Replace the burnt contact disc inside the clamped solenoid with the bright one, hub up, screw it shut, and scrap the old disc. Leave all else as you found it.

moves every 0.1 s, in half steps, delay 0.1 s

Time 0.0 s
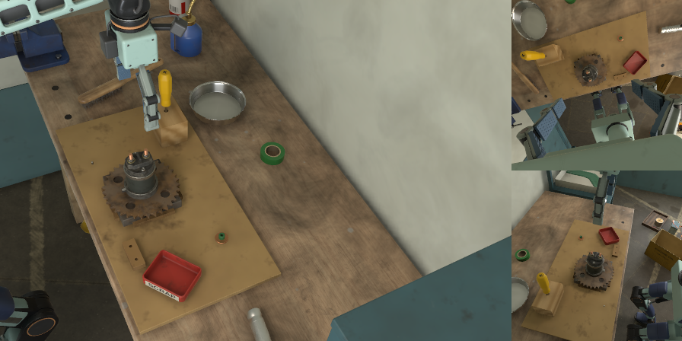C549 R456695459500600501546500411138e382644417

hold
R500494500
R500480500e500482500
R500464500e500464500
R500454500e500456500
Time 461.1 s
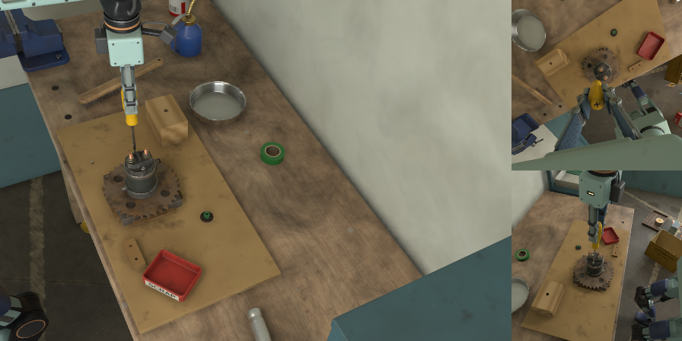C549 R450706473500600500533500406026e380630421

R501500498499388502500
R500500500499388502500
R500500500500390500500
R500500500502390501500
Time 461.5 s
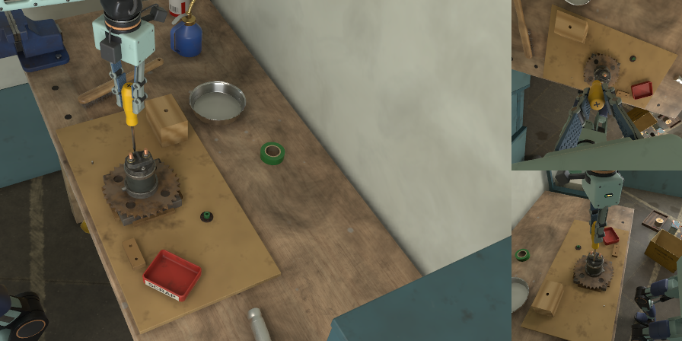C549 R450707473500600500592500461026e381630421

R500500500502388501500
R500500500500388500500
R500500500500388500500
R500500500500388500500
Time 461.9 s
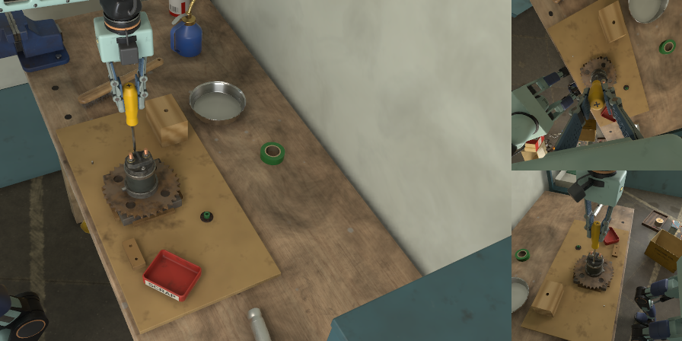C549 R450706473500600500590500543026e381630420

R500500500500388500500
R500500500500388500500
R500498500499396502500
R500500500499436502500
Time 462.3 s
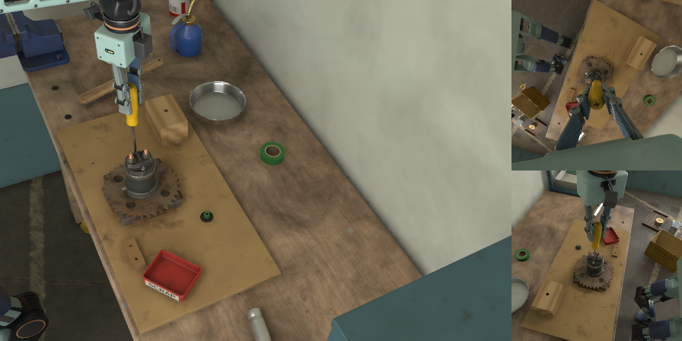C549 R450706473500600500529500596026e382630419

R500500500500476500500
hold
hold
R500510500e495500507
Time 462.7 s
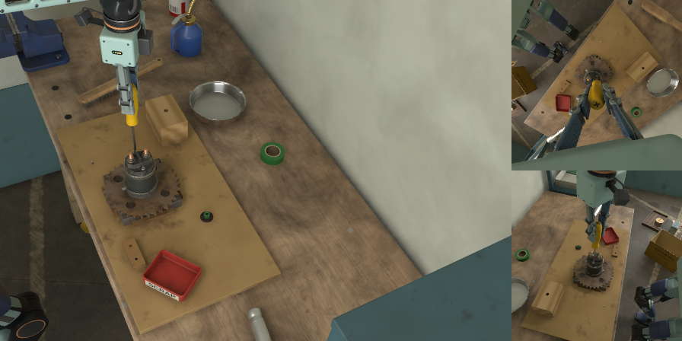C549 R450706473500600500510500600026e382630419

R500518500500508500500
R499512502500544500500
R500508500500584500500
R500508500500602500500
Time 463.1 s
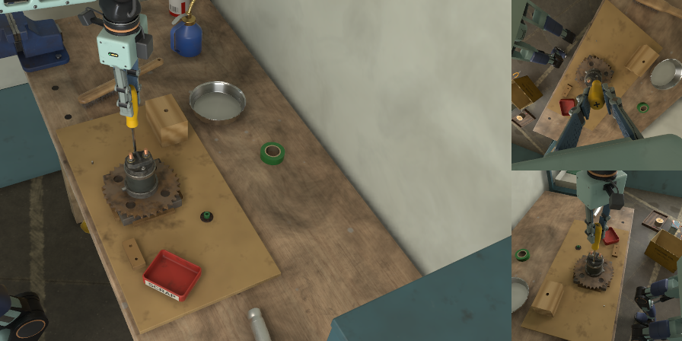C549 R450708473501600500532500595026e382630420

R500508500500606500500
R500508500500608500500
R500508500500608500500
R500508500500606500500
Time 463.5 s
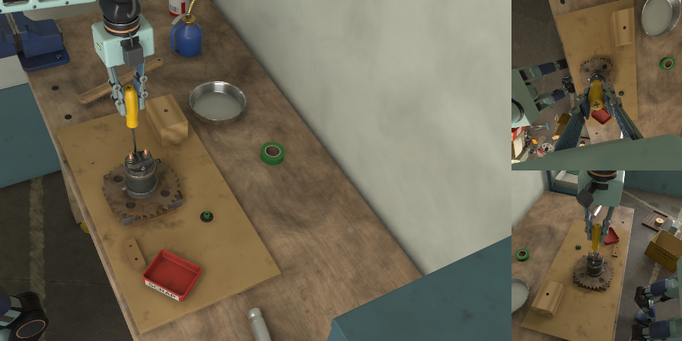C549 R450708473501600500589499545026e381630420

R500508500500608500500
R502508501500608500500
R499508502500608500500
R499508502500608500500
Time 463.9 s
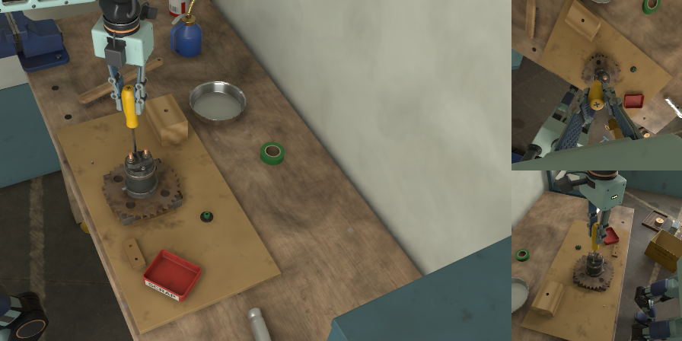C549 R450708473501600500595499468026e381630421

R500508500500606500500
R500508500502606501500
R500508500500606500500
R499508502500606500500
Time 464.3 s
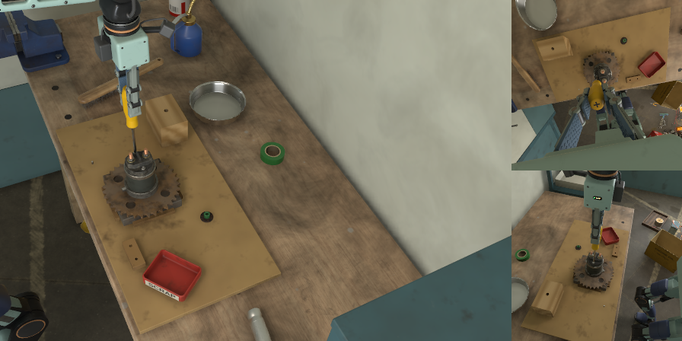C549 R450708473501600500543500410026e380630421

R499508502500606500500
R500508500500606500500
R500508500502606501500
R500508500502606501500
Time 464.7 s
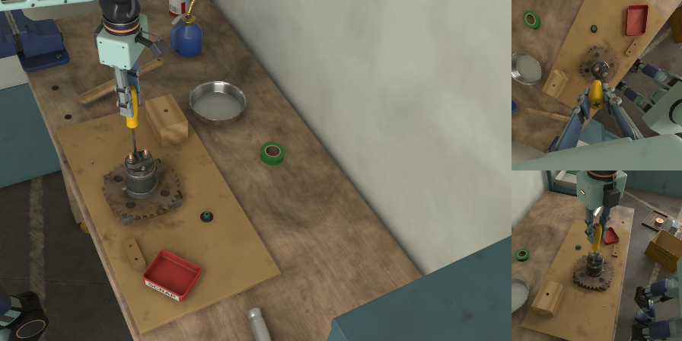C549 R450708473501600500467500406026e380630422

R499508502500608500500
R499508502500606500500
R499508502500606500500
R500508500500608500500
